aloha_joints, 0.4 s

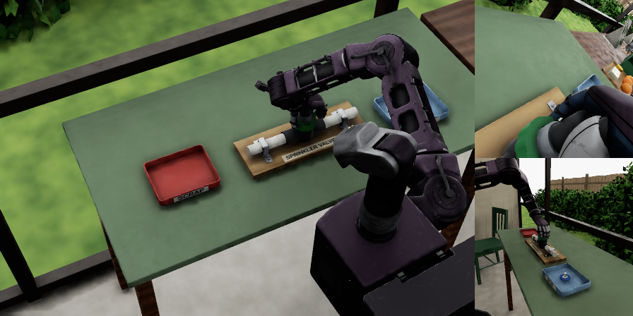R joints 111 22 -136 90 85 -81 140, 544 -194 92, 0 0 -100, 25 -97 0, 55, tips 13 5 105, 18 73 105, 3 74 105, -10 71 102, -23 69 92. Torso joints 665. Base. Camera -408 508 1388, 55 -30 -78, -49 -87 -2
[1.936, 0.385, -2.378, 1.577, 1.478, -1.406, 2.439, 0.69, 0.013, 0.005, 0.105, 0.018, 0.073, 0.105, 0.003, 0.074, 0.105, -0.010, 0.071, 0.102, -0.023, 0.069, 0.092, 0.665, 0.000, 0.000, 0.000]

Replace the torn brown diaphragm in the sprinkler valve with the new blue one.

[2.009, 0.409, -2.464, 1.702, 1.370, -1.244, 2.318, 0.47, 0.015, 0.043, 0.097, 0.017, 0.053, 0.103, 0.004, 0.064, 0.104, -0.010, 0.068, 0.102, -0.023, 0.070, 0.092, 0.665, 0.000, 0.000, 0.000]
